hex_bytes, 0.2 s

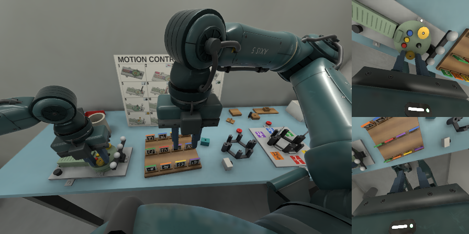R 22 233 182, 0 100 0, 100 0 5, 33. L -238 345 200, 0 100 0, 96 0 28, 28. Base. Head -19 40. Camera 411, 0 64 76, 100 0 0

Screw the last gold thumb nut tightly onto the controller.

800800800800800800B287FD8007F98088072A5BF7800800800800800
